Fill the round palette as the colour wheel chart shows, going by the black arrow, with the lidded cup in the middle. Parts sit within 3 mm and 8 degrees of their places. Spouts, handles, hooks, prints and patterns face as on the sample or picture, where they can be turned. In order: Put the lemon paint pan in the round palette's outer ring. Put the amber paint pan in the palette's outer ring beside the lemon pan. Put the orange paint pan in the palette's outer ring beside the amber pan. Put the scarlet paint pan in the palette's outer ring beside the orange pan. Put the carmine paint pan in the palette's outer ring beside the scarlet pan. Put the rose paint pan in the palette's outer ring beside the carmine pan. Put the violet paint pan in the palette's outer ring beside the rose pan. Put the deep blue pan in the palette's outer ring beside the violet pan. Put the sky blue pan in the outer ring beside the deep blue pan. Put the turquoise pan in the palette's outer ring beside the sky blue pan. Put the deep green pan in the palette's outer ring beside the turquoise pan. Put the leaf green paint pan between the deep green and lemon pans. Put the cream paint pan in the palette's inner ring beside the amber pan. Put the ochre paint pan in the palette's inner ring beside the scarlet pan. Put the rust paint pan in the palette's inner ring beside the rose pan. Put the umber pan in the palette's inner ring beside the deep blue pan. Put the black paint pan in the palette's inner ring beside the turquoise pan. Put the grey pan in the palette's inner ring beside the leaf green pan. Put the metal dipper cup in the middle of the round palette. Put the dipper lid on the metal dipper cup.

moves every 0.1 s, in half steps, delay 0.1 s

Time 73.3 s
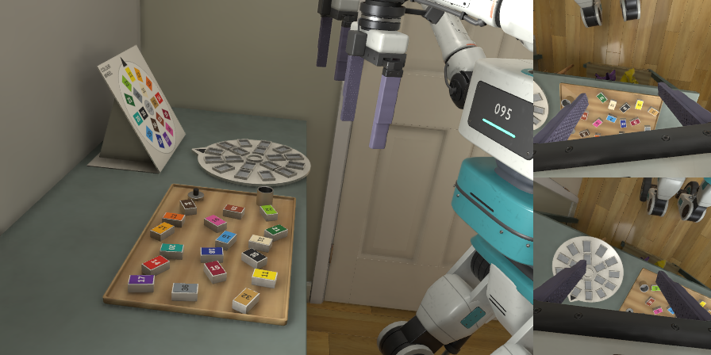C525 R542567548500600500521500402128e601514592 L546572455500600500521500402128e596518401

hold
B504500503
B515500510
B530501520
B543501529
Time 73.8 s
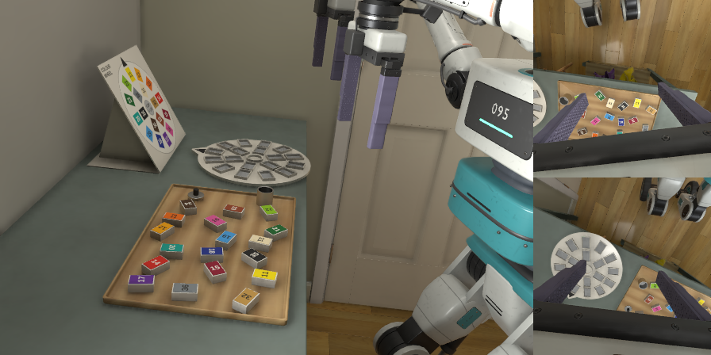C525 R537567545499600500523500403128e597514591 L543571452499600499523500403128e595518399

B553501535
R498500498 B557502537
L500500498 B557502537
B552502535
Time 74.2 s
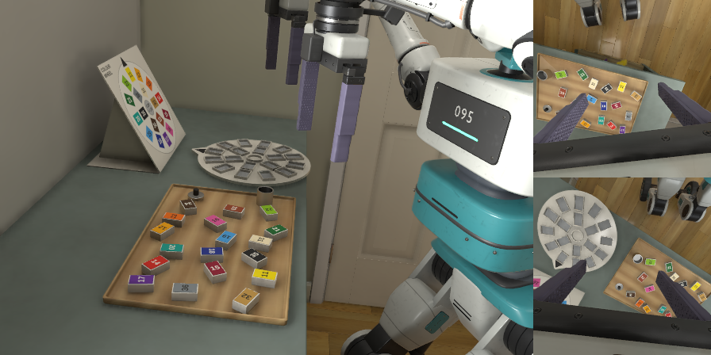C525 R508567526500600500533500406128e566514579 L524572434500600500533500406128e583518388

R502500500 B544501530
B532501522
B518500512
R504498504 L502498504
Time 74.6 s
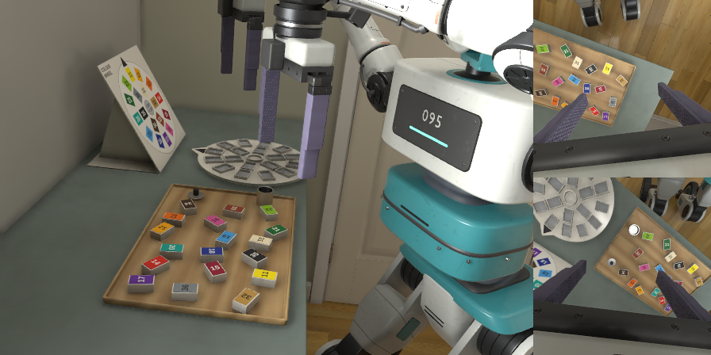C525 R487567509500600500541500409128e538514566 L511572419500600500541500409128e573518377

hold
hold
hold
hold
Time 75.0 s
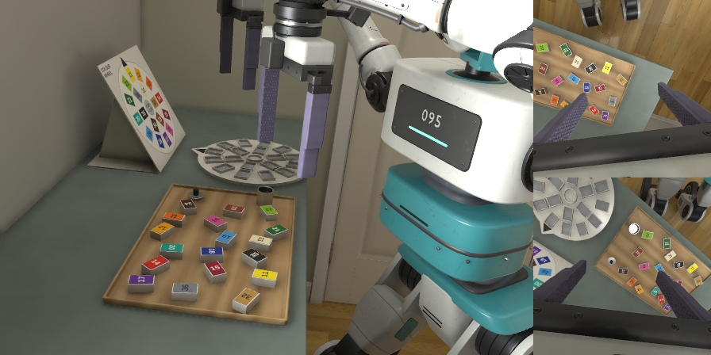C525 R488567510500600500541500409128e537514565 L512572419500600500541500409128e572518377

hold
hold
E496497
E485488
E475479
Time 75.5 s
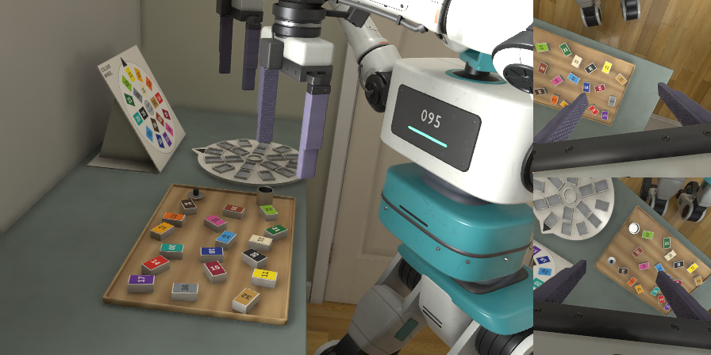C525 R488567510500600500541500409128e536514565 L511572419500600500541500409128e572518377

E476480
hold
hold
hold
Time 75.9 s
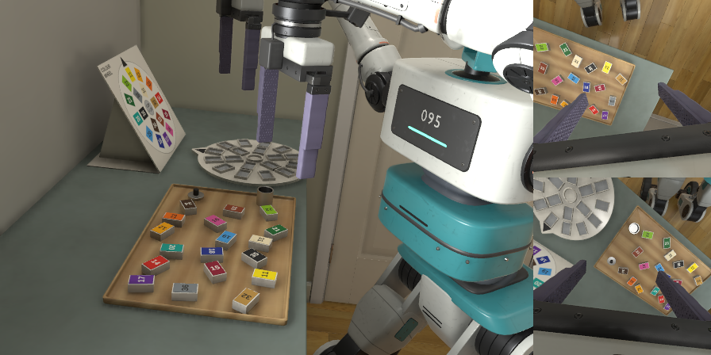C525 R488567510500600500541500409128e536514565 L511572419500600500541500409128e572518377

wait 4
R500500502
R499500506500502500500
R498500514498506500500
R498500525498510500500
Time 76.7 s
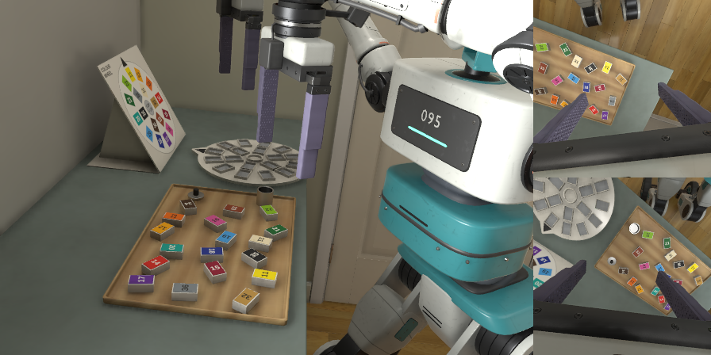C525 R488567510500600500541500409128e537514565 L511572419500600500541500409128e572518377

R497502533496514501500e518510524
R498504539496516503500e523512529
R499508545494518501500e521520533
R500512551494522499500e522526537
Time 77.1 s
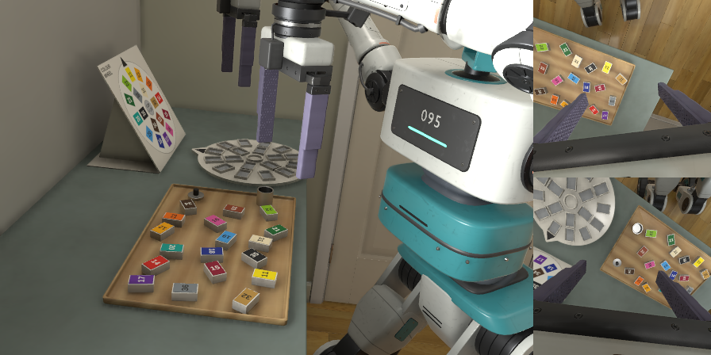C525 R487568517499600497531498405128e540517570 L511572419500600500541500409128e572518377

R500516553492524499500e522532539
R504522552492524499500e522538541
R505528550491524497500e520546541
R507536545489522494500e518552540
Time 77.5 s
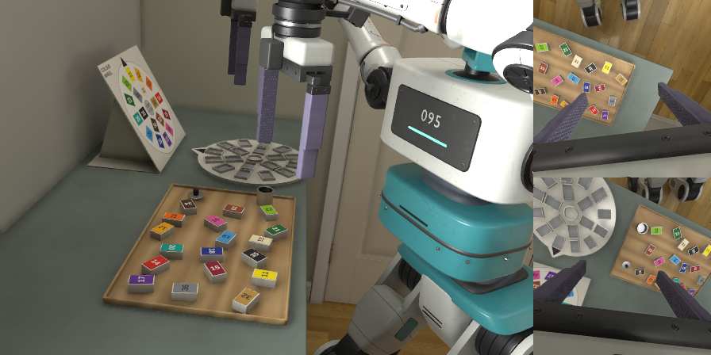C525 R487571528498600491514491401128e545524580 L511572419500600500541500409128e572518377

R506542538487522492500e516556538
R508548527487520492500e507562533
R508552515489516492500e500566528
R509556503488514490500e493566521
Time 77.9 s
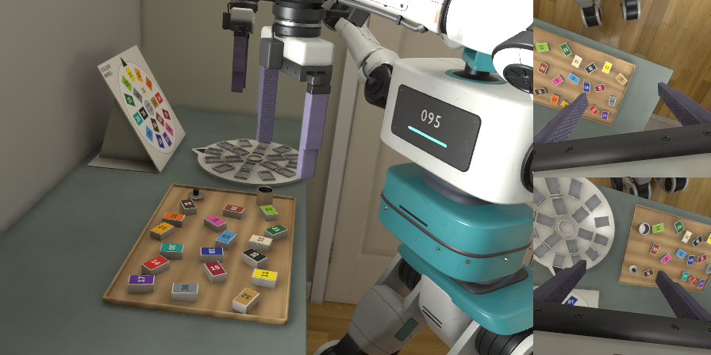C525 R489580537501598481497481402128e548538588 L511572419500600500541500409128e572518377

R508558489490510487500e482570515
R506558475490506489500e475572508
R505554463492502489500e468570501
R505548453495500491500e461562494
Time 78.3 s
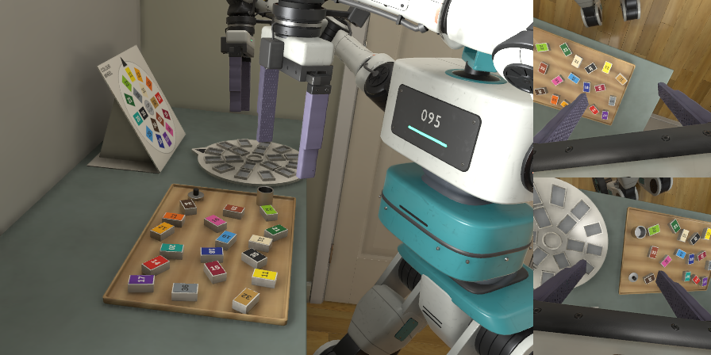C525 R490593534507596472487473405128e545553592 L511572419500600500541500409128e572518377

R504542443497496490500e455556485
R505536437499492494500e450550477
R504530435501490496500e447538472 Le500498502
R504522435504490497500e445524470
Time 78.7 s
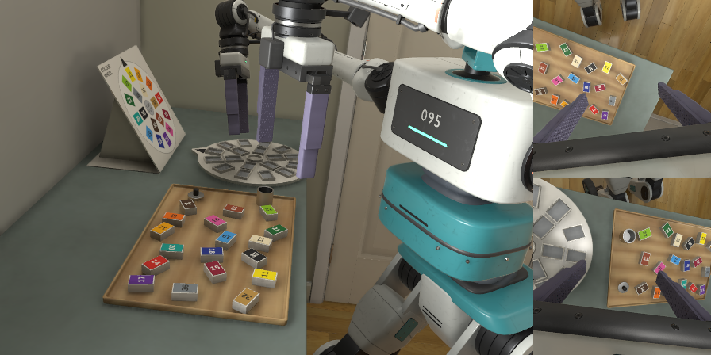C525 R491602522514594469488471405128e535566589 L511572419500600500541500409128e572518377

R504514431506488501500e442514462
R506510434509486505500e445506460
R505506443511488506500e452498463
R505504451511490506500e453488458
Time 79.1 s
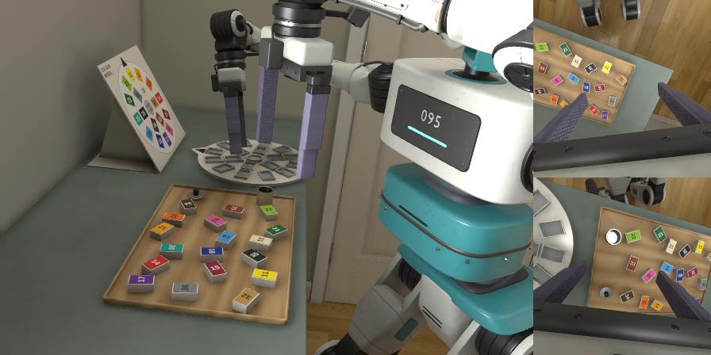C525 R492606508516596476497476403128e523569580 L511572419500600500541500409128e572518377

R504500457513490508500e460484462
R503498463514490510500e464480463 Le500494500
R501496467512492512500e471476466 Le500506498
R498496474512492512500e475476467
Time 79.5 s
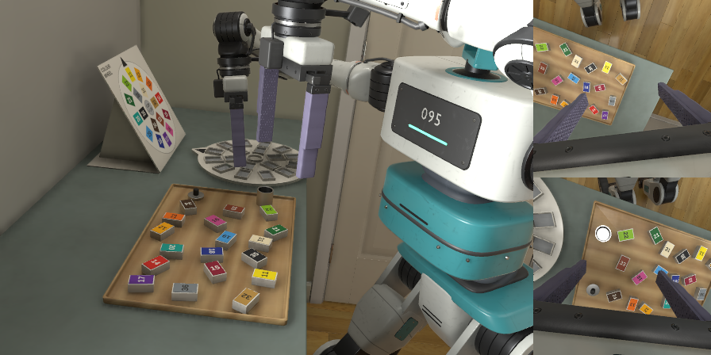C525 R493606498512598487506486401128e514566571 L511572419500600500541500409128e572517377

R499494480512494510500e480478473
R500494484509496509500e487474480
R498494488507496507500e489482483
R499494492505498507500e492486485
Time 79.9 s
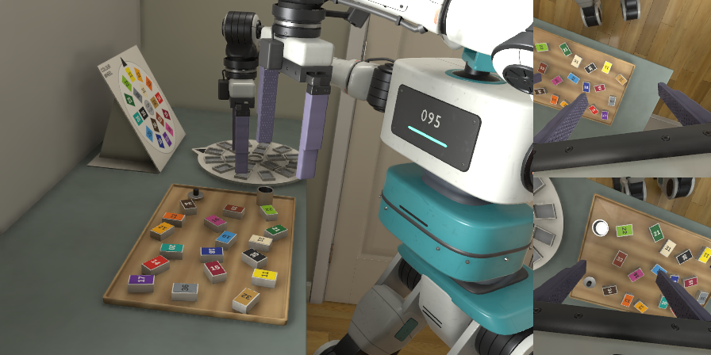C525 R493605493504600496511496401128e509561565 L511572419500600500541500409128e572519377

R499498494505498505500e495488491
hold
hold
hold
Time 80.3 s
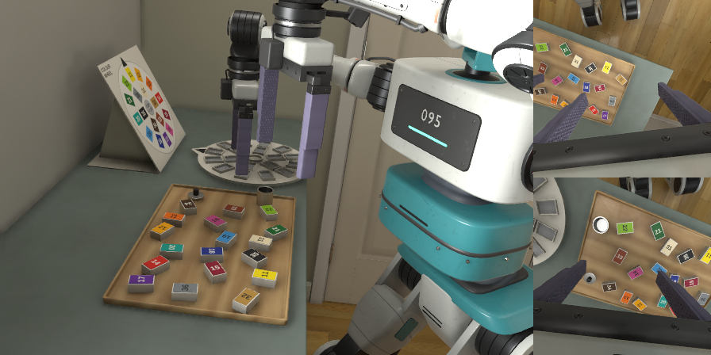C525 R493605492500600500513500401128e508558563 L511572419500600500541500409128e572518377

R507504477500502500460 L518500487
R513510452500506500460 L539500474
R520516430500508502460 L553500462
R524518419500510500500 L562500458
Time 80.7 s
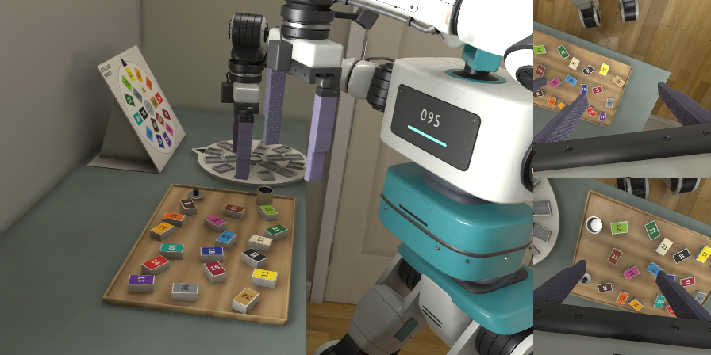C525 R494606487500600500511500401128e505558559 L515572417500600499541500409128e575518373

R527522411500512500460e468492422 L570498453e562500444
R528522405500514500460 L575500450e569502445
R530522400498516500467 L579500448e571510447
R529522400498516500500 L577500448e571516449
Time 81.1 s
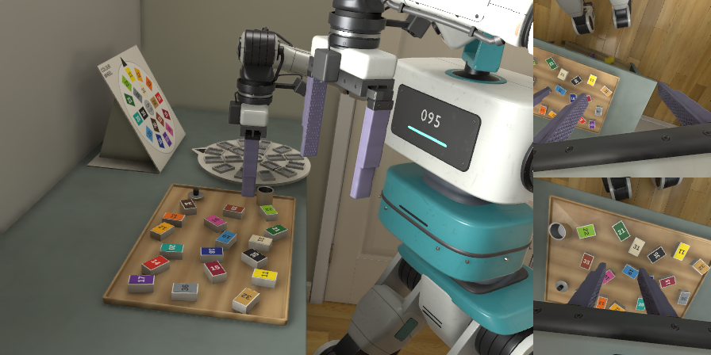C525 R500610468500600501502501400049e498557541 L530572406499600500541500409128e588518360

R528524403498516500500 L577500448e572518453
R528526405498514500500 L577500448e572522457
R524534416498512500500 L572500453e567526464
R520542432498512500500 L562500458e558526471
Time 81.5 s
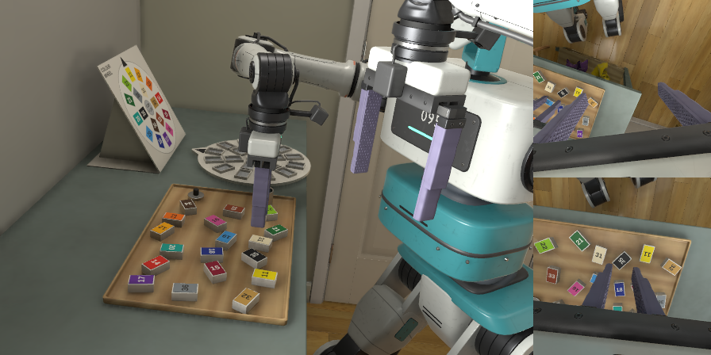C525 R506616446500600501490501401036e495557520 L547572395499600500541500409128e605523349

R512542458498508500500 L546498469e543520479
R505536481498504500500 L531498479e528514488
R501520494 L515500490500500498500
hold
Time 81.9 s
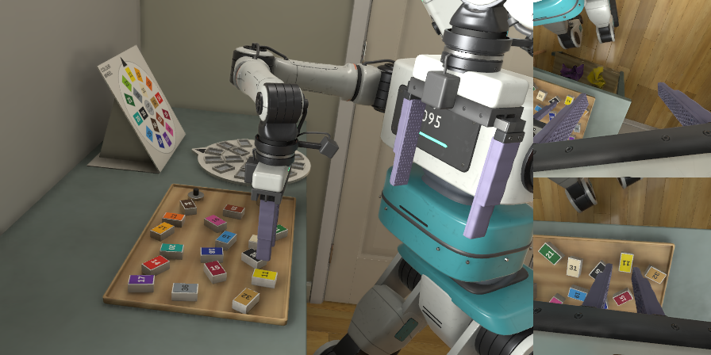C525 R509624436500600500483500401036e496561510 L558572387499600500541500409128e616527344

L500500500
hold
R500504500
R499520494
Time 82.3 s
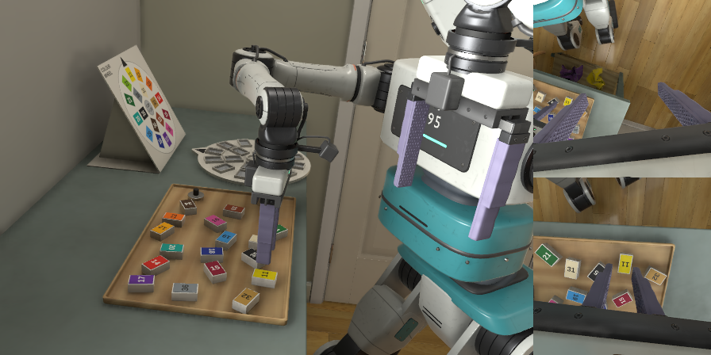C525 R509625436500600500483500401036e496561510 L559572387500600500541500409128e616528344

R500536490
R503538491
R499532496
R500528500
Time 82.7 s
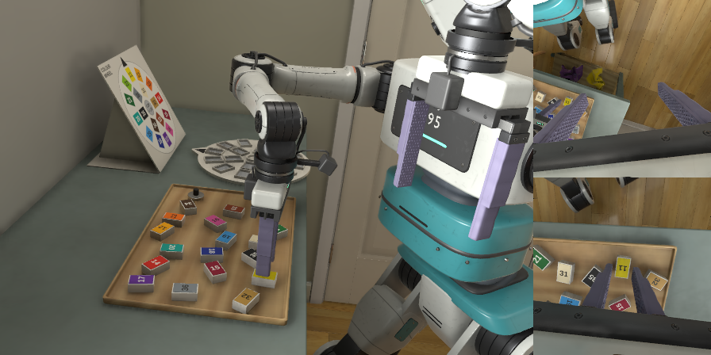C525 R509631434500600500484500401036e496564508 L559572387500600500541500409128e616528344

R500524502
R500514500
R500504500
hold
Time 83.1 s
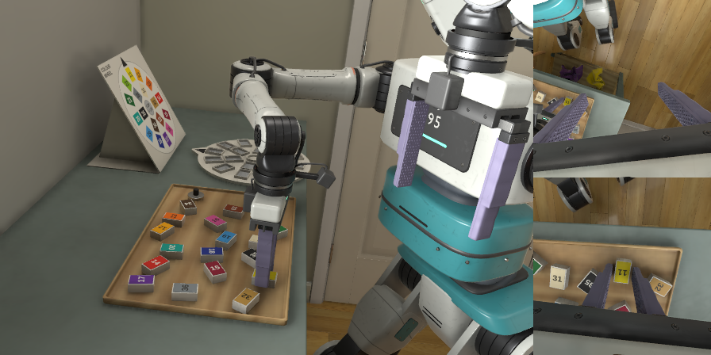C525 R509636434500600500483500401036e496567508 L559572387500600500541500409128e616528344

R500500500500500500486
hold
hold
hold
hold
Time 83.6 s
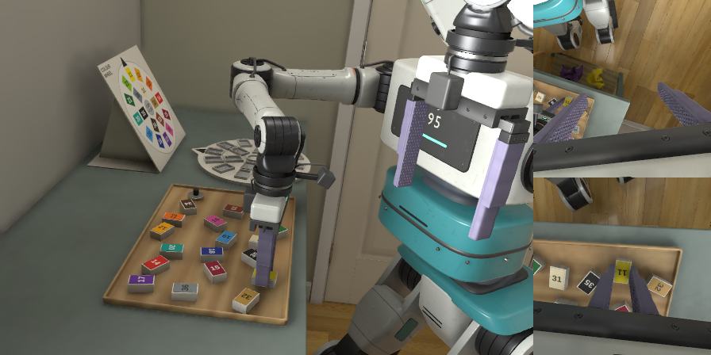C525 R509636434500600500483500401026e496567508 L559572387500600500541500409128e616528344

hold
R500474500500500500496
R499448504
R494440527
R486448555
